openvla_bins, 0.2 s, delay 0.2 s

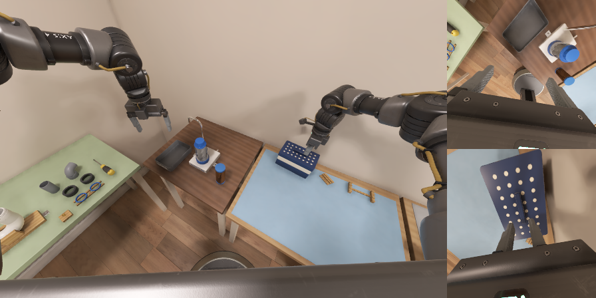R 420 7 743, 1 66 75, 60 -61 52, 30. L -281 -84 606, 0 66 75, 100 -3 2, 110. Base. Camera 711, 0 -66 -75

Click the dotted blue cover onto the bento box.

151 143 108 127 127 129 70 128 128 128 128 128 128 255 128 128 128
